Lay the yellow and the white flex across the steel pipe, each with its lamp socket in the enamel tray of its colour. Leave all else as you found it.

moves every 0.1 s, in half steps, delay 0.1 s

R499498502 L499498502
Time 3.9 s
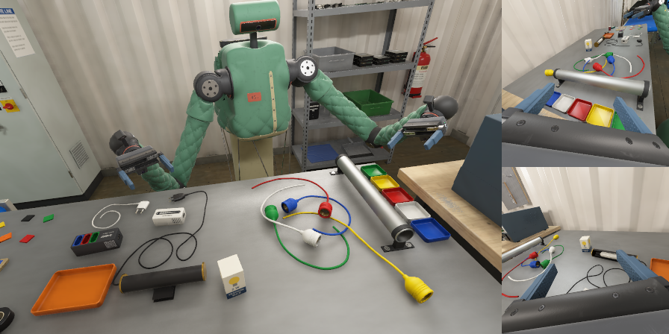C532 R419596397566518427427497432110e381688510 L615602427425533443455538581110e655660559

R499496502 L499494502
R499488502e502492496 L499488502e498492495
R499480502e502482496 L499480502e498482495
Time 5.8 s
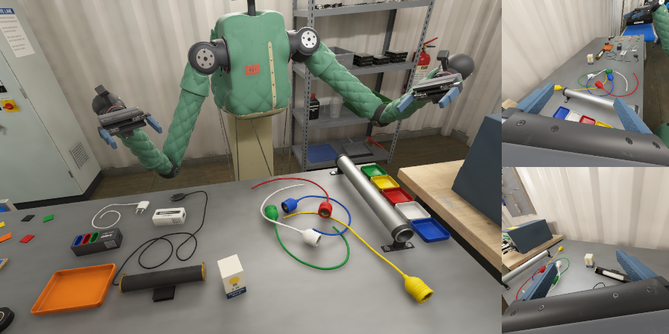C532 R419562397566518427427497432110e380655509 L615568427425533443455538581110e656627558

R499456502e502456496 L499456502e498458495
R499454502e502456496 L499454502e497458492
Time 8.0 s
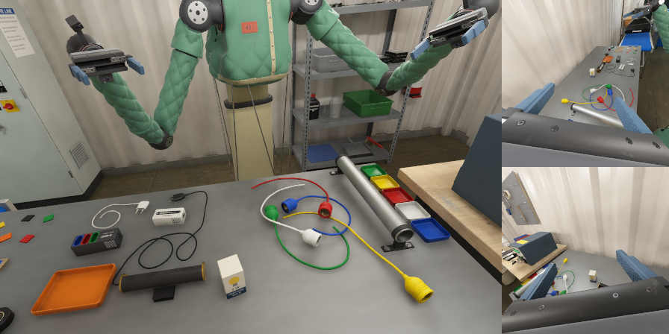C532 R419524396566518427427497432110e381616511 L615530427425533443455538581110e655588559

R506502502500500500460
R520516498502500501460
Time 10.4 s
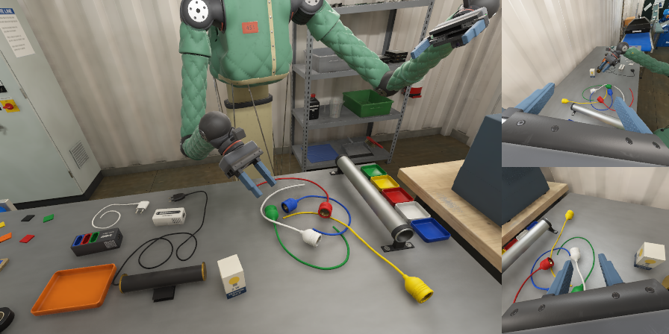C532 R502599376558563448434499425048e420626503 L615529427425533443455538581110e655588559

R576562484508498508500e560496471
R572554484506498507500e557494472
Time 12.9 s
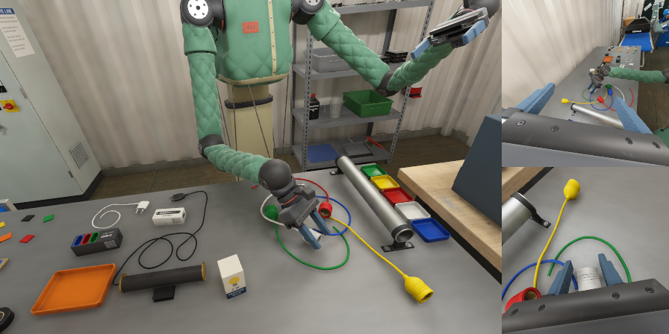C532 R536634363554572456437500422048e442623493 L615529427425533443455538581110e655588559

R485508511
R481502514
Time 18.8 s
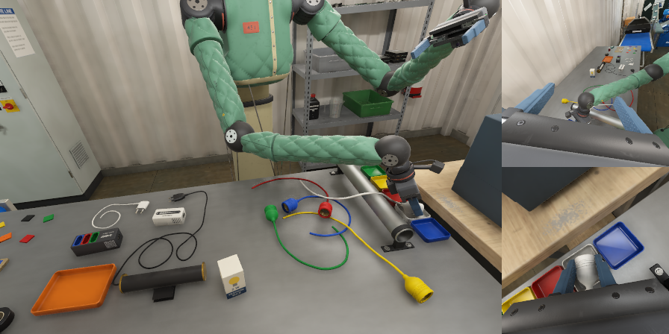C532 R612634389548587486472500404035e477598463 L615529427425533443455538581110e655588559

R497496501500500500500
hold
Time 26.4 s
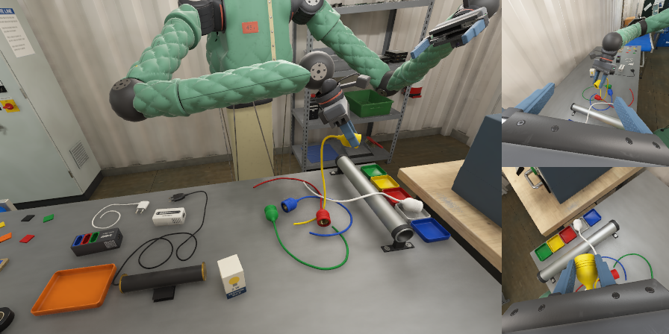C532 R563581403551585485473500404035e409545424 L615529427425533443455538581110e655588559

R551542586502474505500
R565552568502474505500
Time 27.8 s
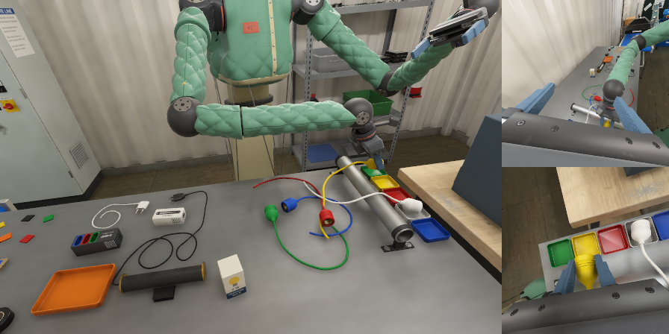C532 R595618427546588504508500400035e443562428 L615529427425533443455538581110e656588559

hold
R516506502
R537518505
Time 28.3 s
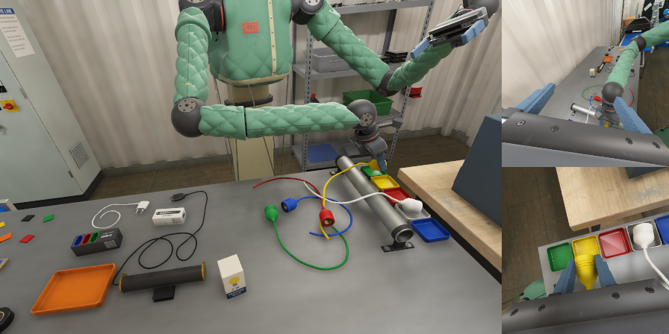C532 R599620427546588504508500400035e448563429 L615529427425533443455538581110e656588559

R538546503
R518546503499498497500
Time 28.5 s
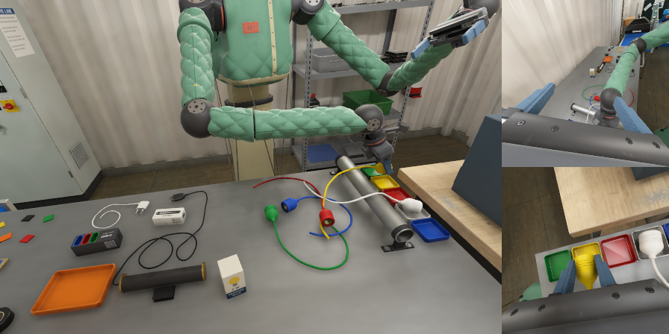C532 R605624427546589504508500400035e453565430 L615529427425533443455538581110e655588559

R503538503
R497526501
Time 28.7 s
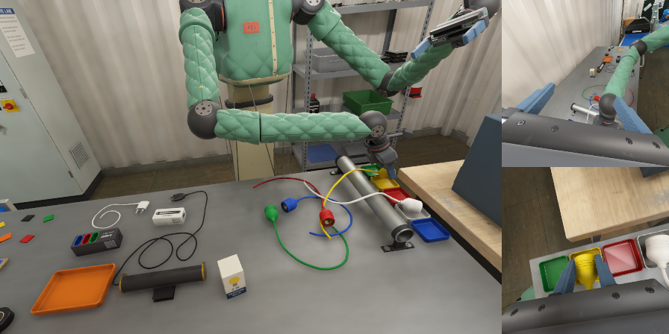C532 R608630427546588504508500400035e456567432 L615529427425533443455538581110e655588559

R497514501
hold
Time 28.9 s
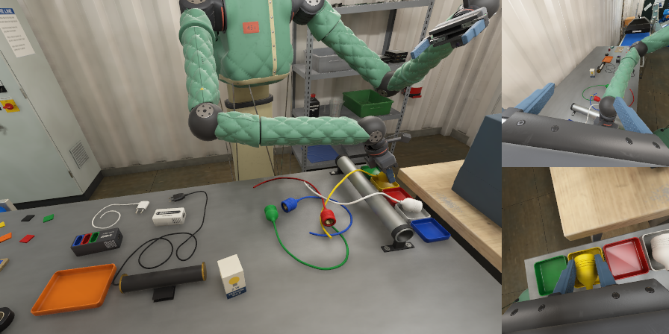C532 R608633428547588504509500400035e456569433 L615529427425533443455538581110e656588559

R499498502
hold
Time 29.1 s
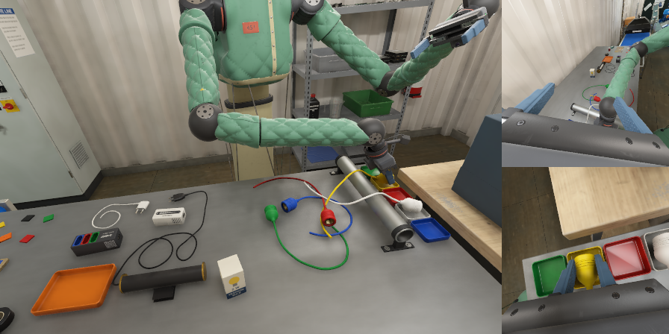C532 R608634428547588504509500400035e456569433 L615529427425533443455538581110e656588559

hold
R497496501500500500527
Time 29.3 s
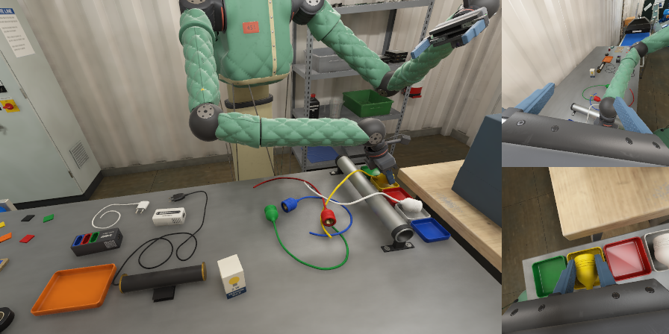C532 R608634428547588504509500400035e457569433 L615529427425533443455538581110e656588559

hold
hold
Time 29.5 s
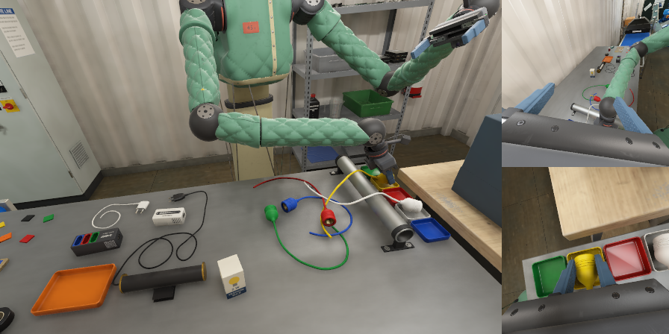C532 R608634428547588504509500400043e457569433 L615529427425533443455538581110e656588559

hold
R497490503
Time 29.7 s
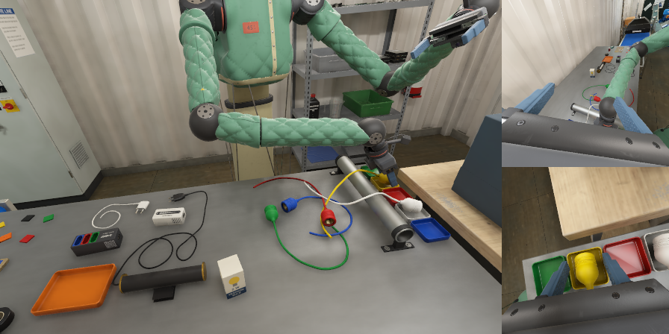C532 R608634428547588504509500400062e457569433 L615529427425533443455538581110e656588559

R495472502
R490448502
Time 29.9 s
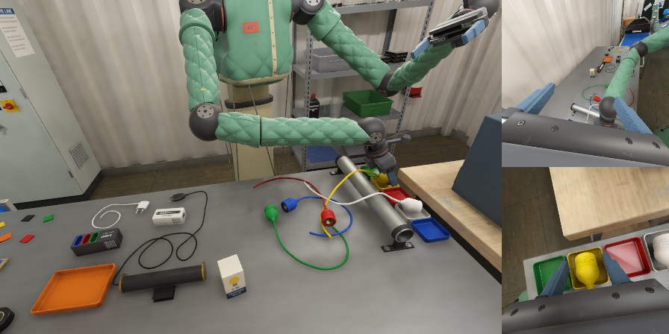C532 R608633428547588504509500400062e457569433 L615529427425533443455538581110e656588559

R478424511501500498500
R467414521502500496500
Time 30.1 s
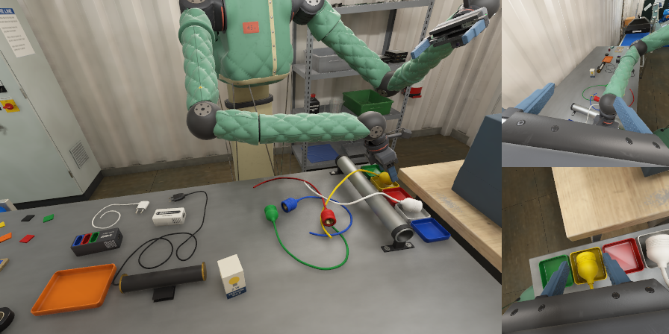C532 R607627428547588504509500400062e455567432 L615529427425533443455538581110e656588559

R452416532500500494500
R443420539502500490500
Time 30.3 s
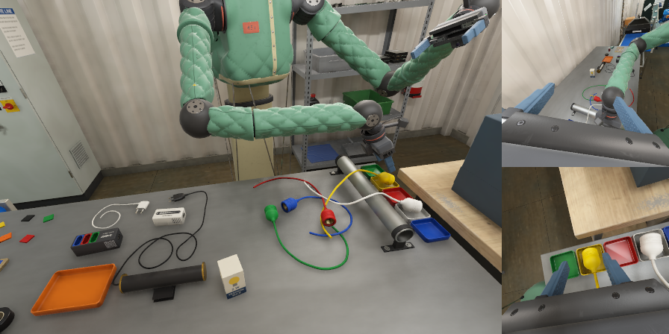C532 R603618430548587504509500400062e451564430 L615529427425533443455538581110e655588559

R431430545503500488500
R427438550501500487500
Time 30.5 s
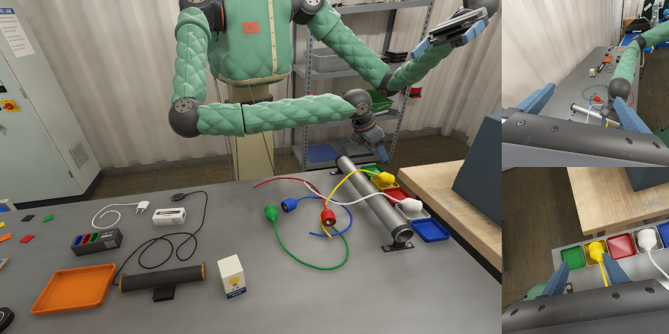C532 R598612433551586504508500400062e444563428 L615529427425533443455538581110e656588559

R427444552502500486500
R423448555502500486500e417500507
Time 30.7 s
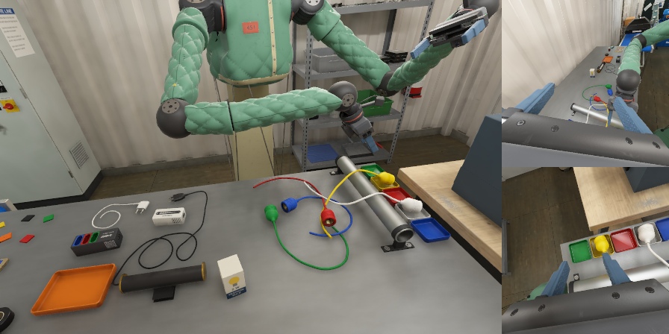C532 R589604440556583504508499400062e435563428 L615529427425533443455538581110e656588559

R422452557504500486500
R423452555503498488500
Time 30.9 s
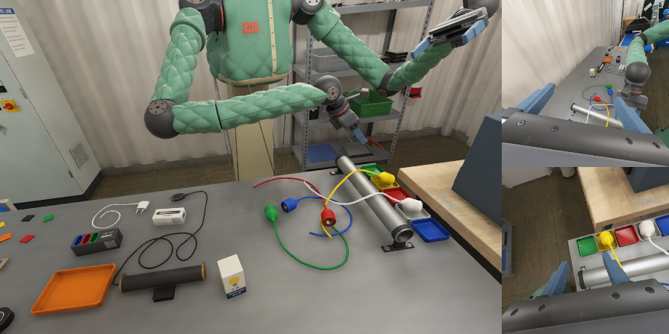C532 R581598446560580505508500400062e426563429 L615529427425533443455538581110e656588559

R435460547502498490500
R445466540501500492500
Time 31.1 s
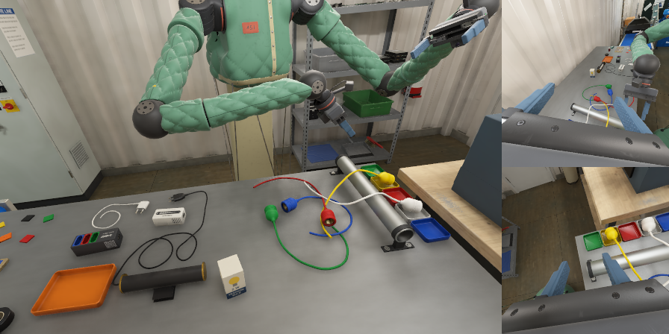C532 R573594451564577505509500400062e416563431 L615529427425533443455538581110e656588559

R457474532500500494500
R467478523502500496500
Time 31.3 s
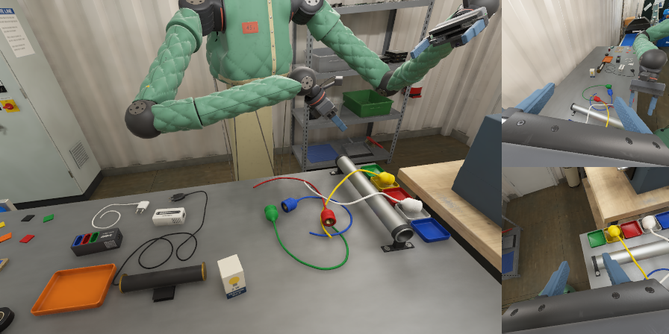C532 R568591455566575505508500400062e410563432 L615529427425533443455538581110e656588559

R481486514
R491496505
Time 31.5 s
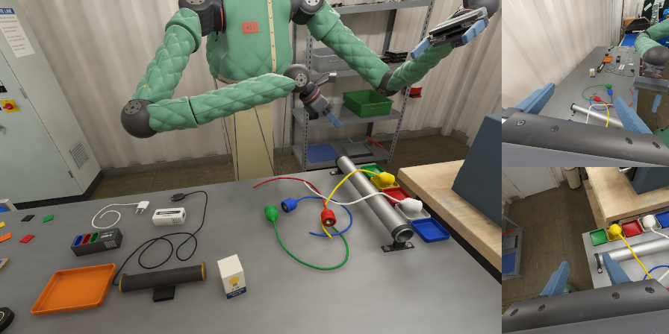C532 R565589457567574506508500400062e406563433 L615529427425533443455538581110e656588559

hold
hold
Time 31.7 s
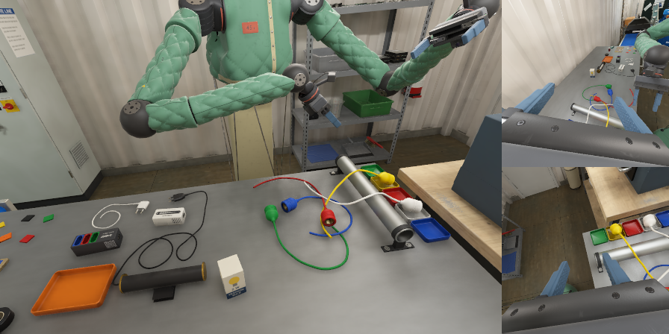C532 R565589457566574506508501400062e405563434 L615529427425533443455538581110e655588559

hold
hold
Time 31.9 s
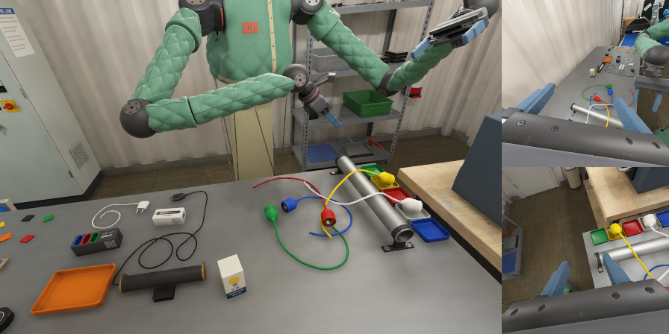C532 R565589457566575506508501400062e405563434 L615529427425533443455538581110e655588559

hold
hold
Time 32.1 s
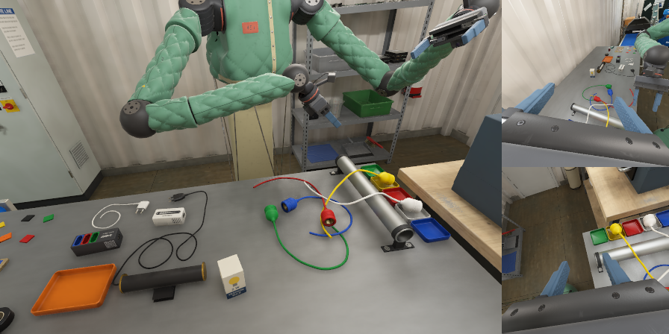C532 R565589457566575506508501400062e405563434 L615529427425533443455538581110e655588559

hold
hold
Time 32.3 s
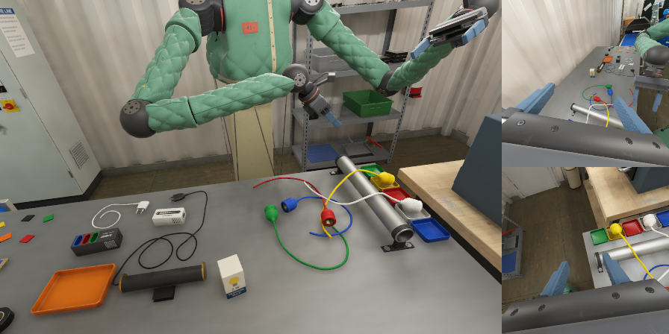C532 R565589457566575506508501400062e405563434 L615529427425533443455538581110e655588559

hold
hold
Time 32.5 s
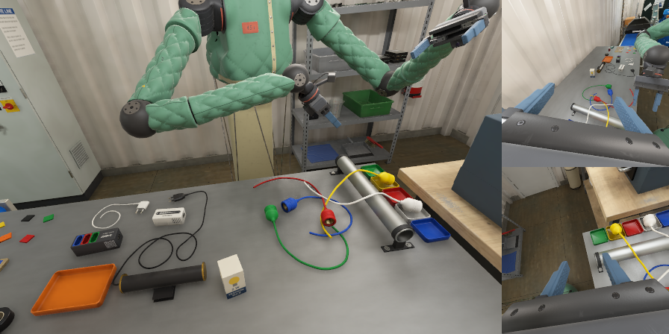C532 R565589457566575506508501400062e405563434 L615529427425533443455538581110e656588559

done
